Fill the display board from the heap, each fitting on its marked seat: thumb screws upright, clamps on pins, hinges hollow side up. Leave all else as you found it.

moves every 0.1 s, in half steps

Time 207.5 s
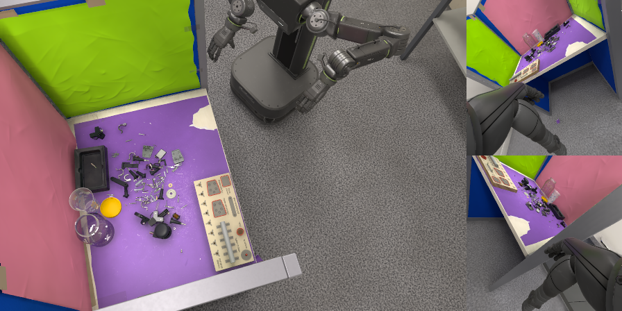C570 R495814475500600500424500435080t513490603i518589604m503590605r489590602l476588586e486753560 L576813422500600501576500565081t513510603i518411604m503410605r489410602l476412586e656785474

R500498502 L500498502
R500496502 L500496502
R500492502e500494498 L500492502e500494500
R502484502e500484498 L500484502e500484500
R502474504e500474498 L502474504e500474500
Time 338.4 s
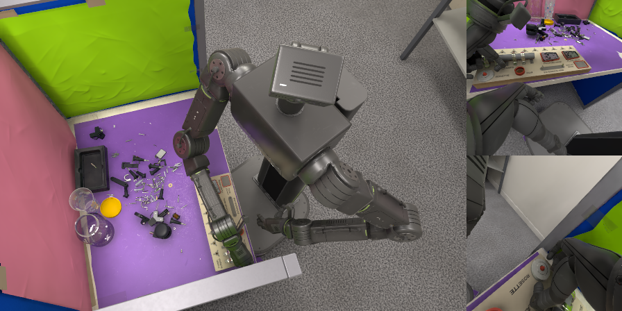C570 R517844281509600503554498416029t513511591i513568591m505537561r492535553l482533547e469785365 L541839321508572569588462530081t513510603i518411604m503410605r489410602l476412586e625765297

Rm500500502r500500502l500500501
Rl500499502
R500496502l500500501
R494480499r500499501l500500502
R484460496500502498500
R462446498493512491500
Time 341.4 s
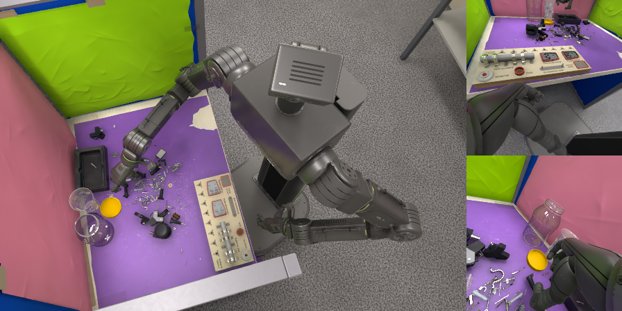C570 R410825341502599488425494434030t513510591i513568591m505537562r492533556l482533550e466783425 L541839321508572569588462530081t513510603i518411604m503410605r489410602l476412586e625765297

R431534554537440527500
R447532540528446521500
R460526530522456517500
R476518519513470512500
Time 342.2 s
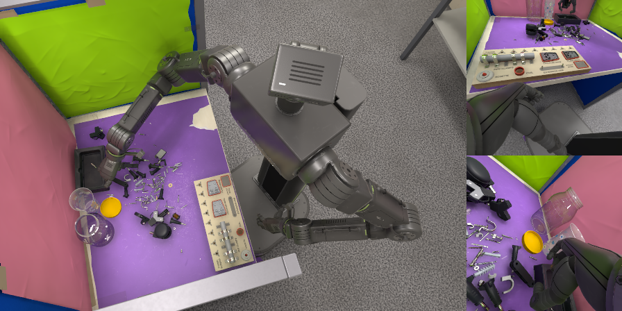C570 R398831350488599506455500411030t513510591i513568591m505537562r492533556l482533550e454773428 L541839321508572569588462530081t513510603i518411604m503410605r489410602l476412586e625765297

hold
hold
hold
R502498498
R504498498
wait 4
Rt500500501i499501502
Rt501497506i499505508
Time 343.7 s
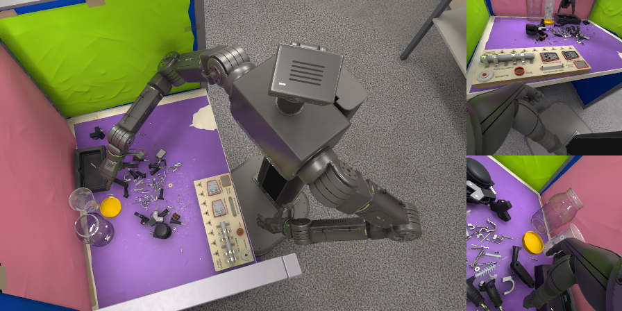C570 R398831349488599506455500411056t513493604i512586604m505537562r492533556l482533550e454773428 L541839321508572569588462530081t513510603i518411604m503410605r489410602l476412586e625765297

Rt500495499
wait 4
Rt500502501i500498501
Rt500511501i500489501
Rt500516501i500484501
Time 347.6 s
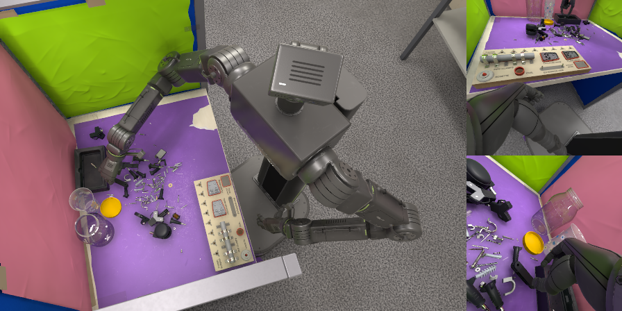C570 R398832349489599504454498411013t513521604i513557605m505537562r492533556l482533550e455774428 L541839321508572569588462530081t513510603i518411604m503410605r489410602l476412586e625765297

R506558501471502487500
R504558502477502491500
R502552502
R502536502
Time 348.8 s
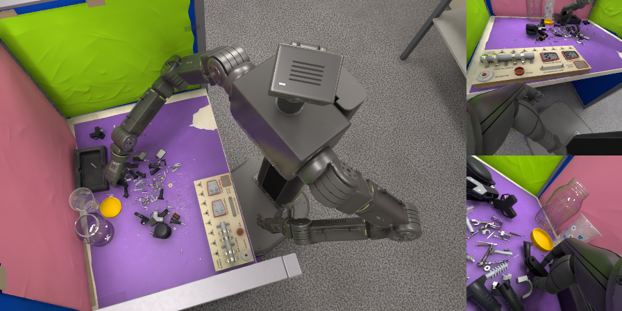C570 R399844349495599490453489412010t513524604i513556605m505537562r492533556l482533550e456776426 L541839321508572569588462530081t513510603i518411604m503410605r489410602l476412586e625765297

Rt500504500i500497500
Rt500504500i500497500
Ri500497500
Rt500504500i500496500
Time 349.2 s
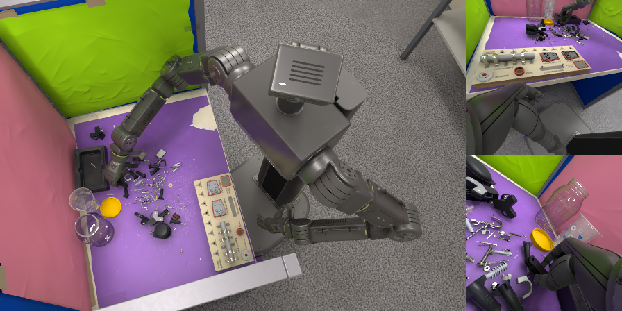C570 R399844349495599490453489412004t513528605i513553605m505536562r492533556l482533550e456776426 L541839321508572569588462530081t513510603i518411604m503410605r489410602l476412586e625765297

Rt500502499i500498499
Rt500506498i501494498m500500498r500501498l500500498
Rm500500497r500500497
Rt500507498i501494499
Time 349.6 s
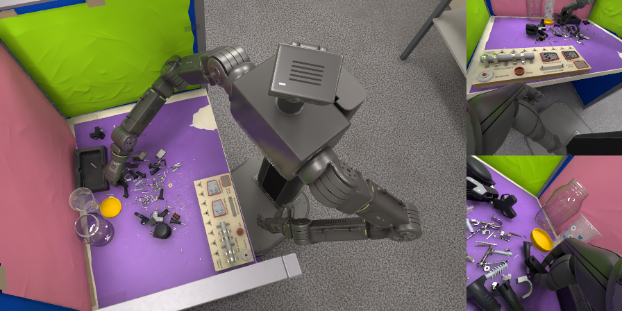C570 R399844349495599490453489412003t513529604i513552605m505537561r492534554l482533549e456776426 L541839321508572569588462530081t513510603i518411604m503410605r489410602l476412586e625765297

Rm500500497r500500498l501500498
Rm500500497r500500498
Rr500500498l501500498
hold
Rt501506498m500500498r500501498l500500498
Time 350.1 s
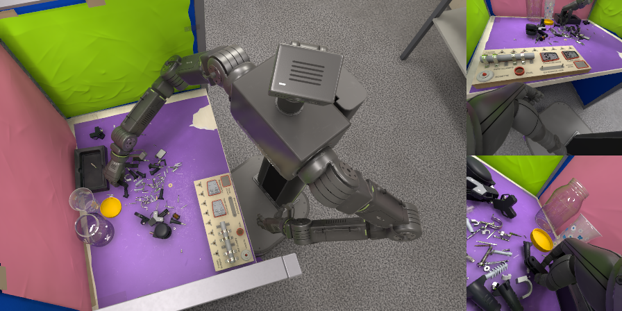C570 R399844349495599490453489412003t513529604i513552605m505537557r492533551l483533546e456776426 L541839321508572569588462530081t513510603i518411604m503410605r489410602l476412586e625765297

hold
R502494500
R502486500
R502476500r499501499l500501500
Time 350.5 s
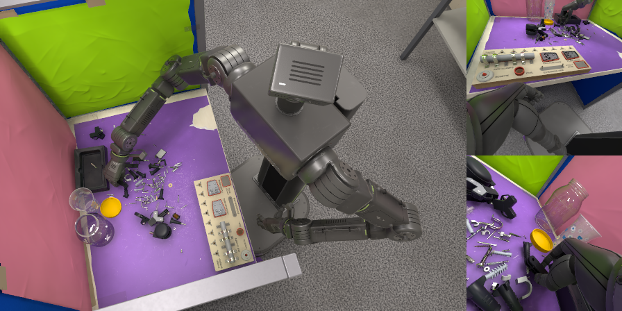C570 R399843349495599490453489412003t513529604i513552605m505537556r492534550l482533545e456776426 L541839321508572569588462530081t513510603i518411604m503410605r489410602l476412586e625765297

R500468502
R500462500
R500462500
R502472500
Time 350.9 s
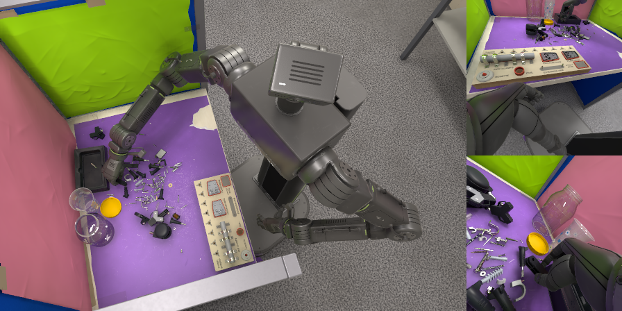C570 R399838349495599490453489412003t513529604i513552605m505537556r491535549l482534545e456774428 L541839321508572569588462530081t513510603i518411604m503410605r489410602l476412586e625765297

hold
hold
hold
hold
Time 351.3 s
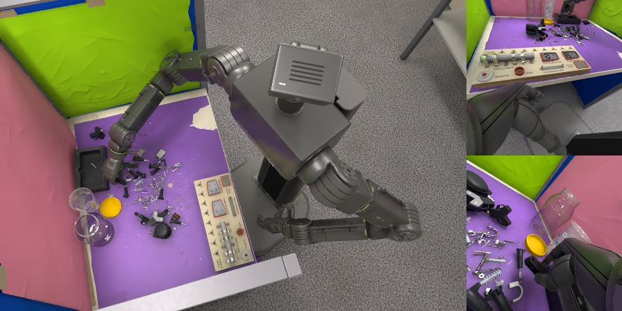C570 R399836349495599490453489412003t513529604i513552605m505537556r491535549l482534545e456774429 L541839321508572569588462530081t513510603i518411604m503410605r489410602l476412586e625765297

R519498492500490500500
R540496483498478502500
R568494472498462502500
R589494464498450504500
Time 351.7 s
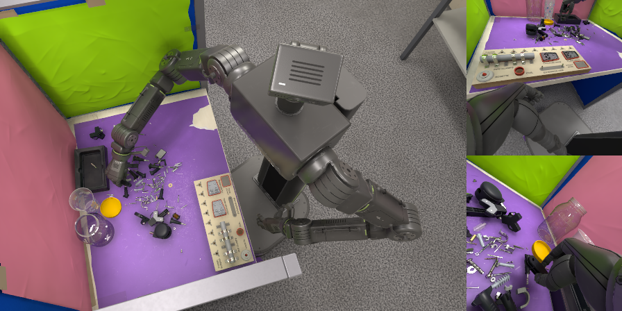C570 R405836346495599489464488407003t513529604i513552605m505537556r491535549l482534545e456773430 L541839321508572569588462530081t513510603i518411604m503410605r489410602l476412586e625765297

R610492457500438504500
R625492448500430504500
R636490443498424504500
R640492442498422504500
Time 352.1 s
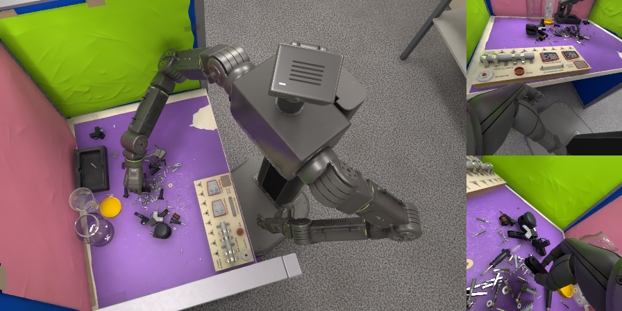C570 R424835338497599487499487401003t513529604i513552605m505537556r491535549l482534545e454772430 L541839321508572569588462530081t513510603i518411604m503410605r489410602l476412586e625765297

R642490442498420504500
R642490442498420504500
R643490446498418504500
R645490451495416505500
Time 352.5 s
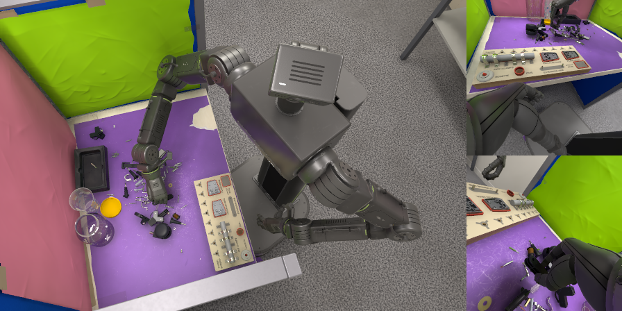C570 R445834329500599486540487409003t513529604i513552605m505537556r491535549l482534545e453774425 L541839321508572569588462530081t513510603i518411604m503410605r489410602l476412586e625765297

R646490461495412505500
R646490475493408505500
R642490489491404505500
R641490499491402505500
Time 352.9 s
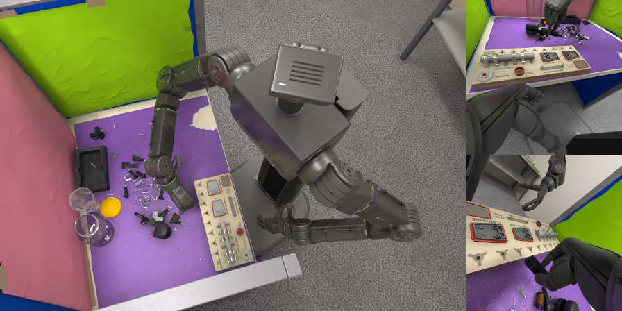C570 R467832325504599483578487439003t513529604i513552605m505537556r491535549l482534545e453777417 L541839321508572569588462530081t513510603i518411604m503410605r489410602l476412586e625765297

R638490504489402505500
R636488506489402505500
R632490508489406505500e489508424
R628490507489410505500e474496412
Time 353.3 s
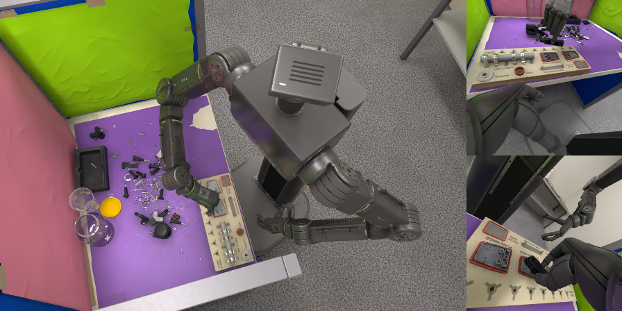C570 R488831326510598481598487485003t513529604i513552605m505537556r491535549l482534545e453780408 L541839321508572569588462530081t513510603i518411604m503410605r489410602l476412586e625765297

R614496507491418505500t502505499i501494498l500501499e467484407
R598502507494428503500e469480406
R570516508496448502500e477482423
R543526507498466502500e488490446
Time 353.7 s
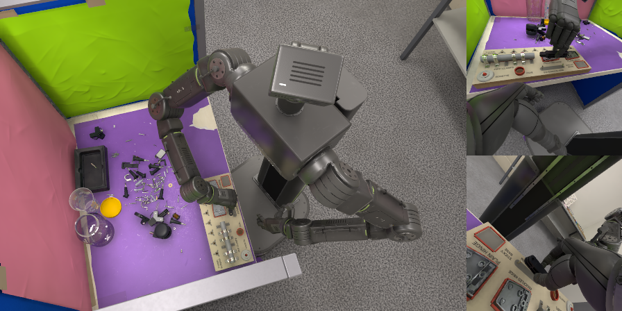C570 R503832326514597482597490521003t514528604i513551605m505537556r491535549l482535544e448778395 L541839321508572569588462530081t513510603i518411604m503410605r489410602l476412586e625765297

R524524505
hold
Rt499507498
hold
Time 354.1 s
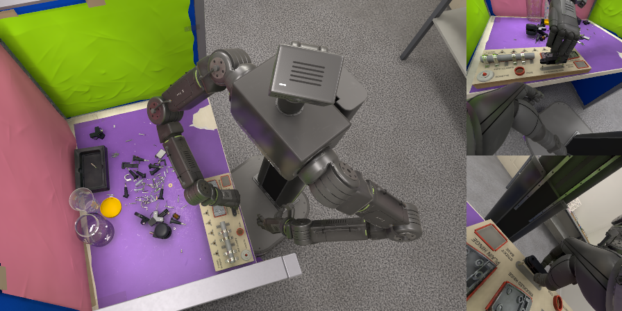C570 R505834327515597482596490526003t514528604i513551605m505537556r491535549l482535544e448777391 L541839321508572569588462530081t513510603i518411604m503410605r489410602l476412586e625765297

hold
hold
hold
R498500502
R498500504
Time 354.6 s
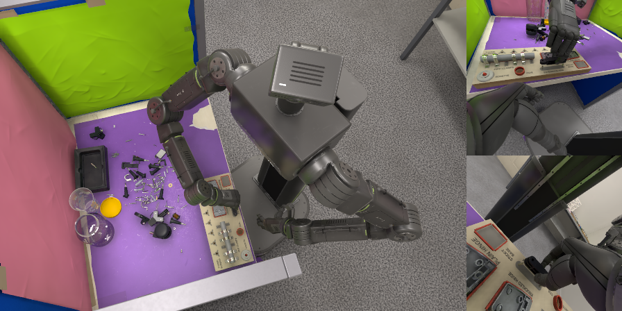C570 R505834327515597482596490526003t513528604i513552605m505537556r491535549l482535544e448777391 L541839321508572569588462530081t513510603i518411604m503410605r489410602l476412586e625765297

Rt501506498
hold
hold
hold
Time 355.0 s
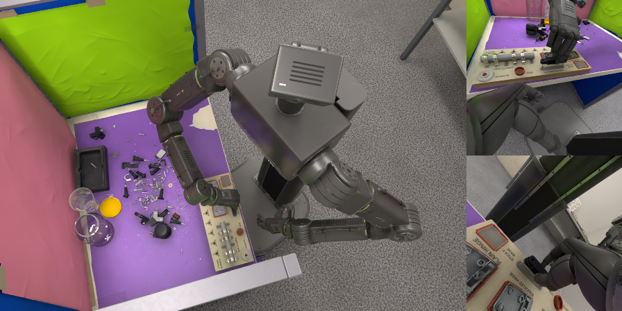C570 R505834327515597482596490526003t513528604i513552605m505537556r491535549l482535544e448777391 L541839321508572569588462530081t513510603i518411604m503410605r489410602l476412586e625765297

R502502502498502504500
R502506504497502506500
R502510504497502506500
R502512504
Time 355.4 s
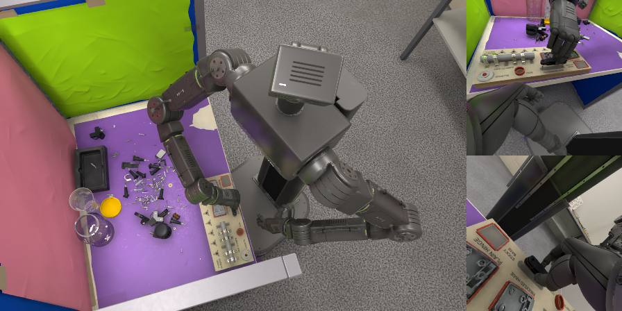C570 R505835327513597481596492526003t513528604i513552605m505537556r491535549l482535544e448778392 L541839321508572569588462530081t513510603i518411604m503410605r489410602l476412586e625765297

R500514502
R500514502
R500514502
R500514502
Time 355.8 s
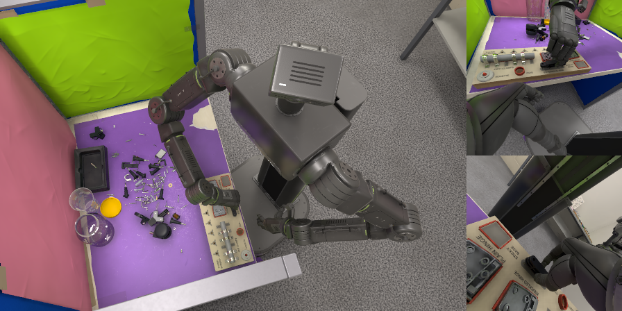C570 R505838327512597481596493525003t513528604i513552605m505537556r491535549l482535544e448778392 L541839321508572569588462530081t513510603i518411604m503410605r489410602l476412586e625765297

R502514502
R502512502
hold
hold
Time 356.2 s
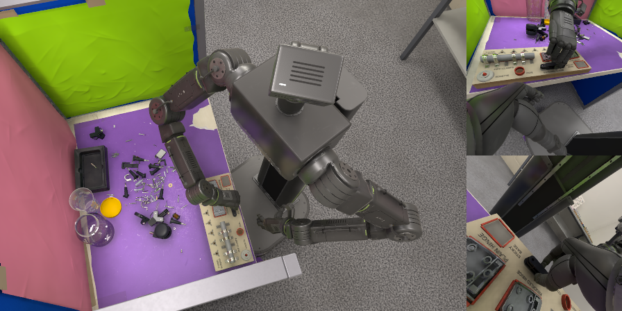C570 R505839327512597481596493525003t513528604i513552605m505537556r491535549l482535544e449779392 L541839321508572569588462530081t513510603i518411604m503410605r489410602l476412586e625765297

hold
hold
Rt501504499i500496499
Rt500501500i500498500
Rt500499500i500501500
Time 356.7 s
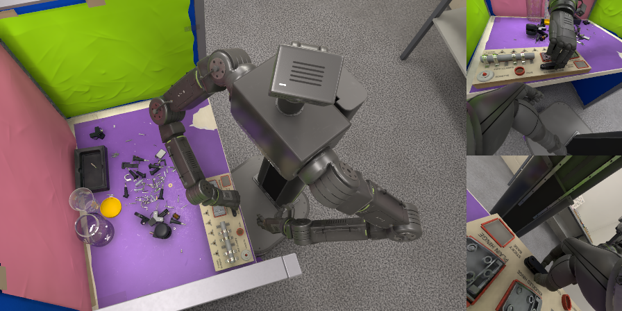C570 R505840327512597481596493525004t513528604i513552605m505537556r491535549l482535544e449779392 L541839321508572569588462530081t513510603i518411604m503410605r489410602l476412586e625765297

Rt500499500i500501500
Rt500498500i500502500
Rt500498500i500503500
Rt500494500i500506500m500500501r500500501l500500501
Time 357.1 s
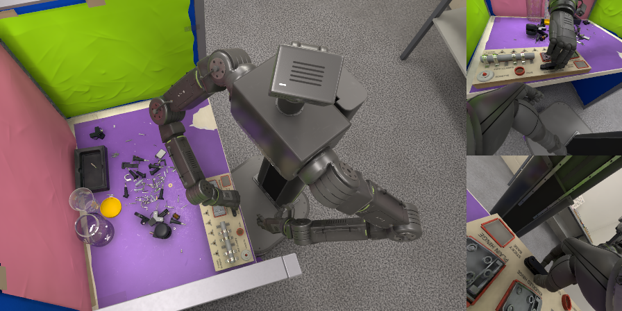C570 R505840327512597481596493525007t513526604i513554605m505537555r491535549l482535544e449779392 L541839321508572569588462530081t513510603i518411604m503410605r489410602l476412586e625765297

Rt500494500i500505500m500501503r500498503l501498502
Rt500495500m500499505l500499502
Rm500500505r500499503l501498503
Rr500499502
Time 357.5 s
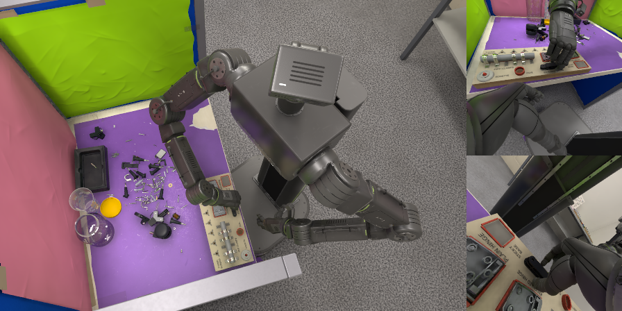C570 R505840327512597481596493525015t513520604i513559605m505536560r491534552l482533546e449779392 L541839321508572569588462530081t513510603i518411604m503410605r489410602l476412586e625765297

Rt500499500m500500502r500500502l501499502
hold
Rm500500501r500500502l500500501
Rl500500501
Rl500500501
R500498502r500501501
R499482506l500501501
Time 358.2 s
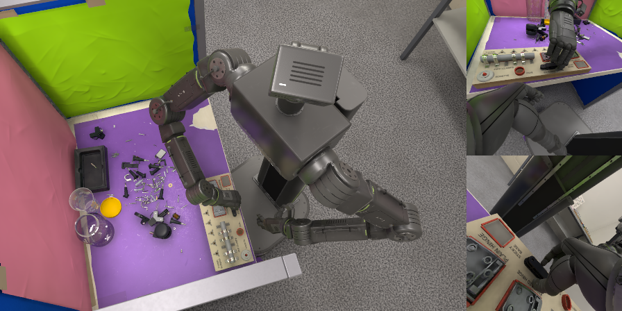C570 R505839327512597481596493525016t513520604i513559605m505536562r491534555l482532549e449779392 L541839321508572569588462530081t513510603i518411604m503410605r489410602l476412586e625765297

R497464512
R496450516
R496446516
R497460510
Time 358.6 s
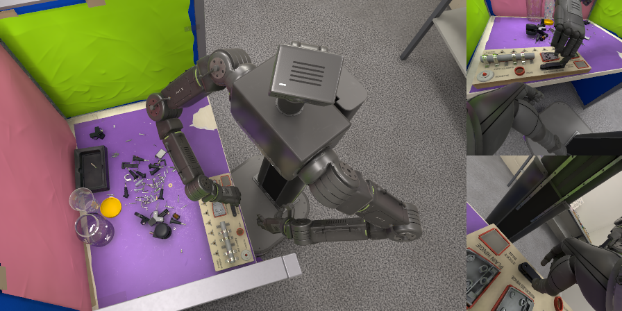C570 R504832329512597481596493525016t513520604i513559605m505536562r491534555l482533550e447777394 L541839321508572569588462530081t513510603i518411604m503410605r489410602l476412586e625765297

R499476506
hold
hold
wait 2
R498500498500502502500
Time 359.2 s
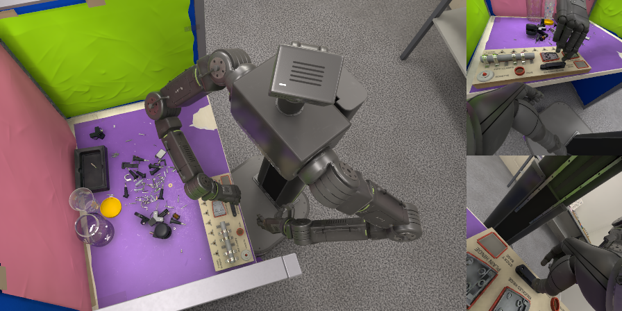C570 R504830330512597481596493525016t513520604i513559605m505536562r491534556l482533550e446776394 L541839321508572569588462530081t513510603i518411604m503410605r489410602l476412586e625765297

R490500485499510506500
R474500461499524512500e509508495
R450498430499546522500e519516492
R419494400499570528500e529526489
